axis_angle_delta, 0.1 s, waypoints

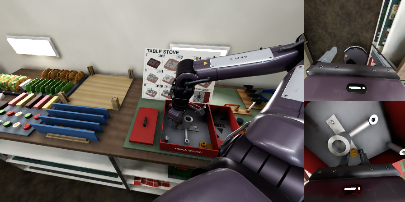R 345 -357 48, -1 0 -100, -29 96 1, 32. L 354 448 162, 0 0 -100, 71 -71 0, 110. Base. Head -36 43. Camera 120 -49 538, 59 -43 -68, -59 -81 0

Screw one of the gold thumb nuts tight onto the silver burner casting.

right position: 0.1 0.0 0.0; rotation: 0.01 -0.01 1.00 39.0
left position: 0.1 0.0 0.0
base: 0.0 0.0 0.0
head: 0.1 0.5
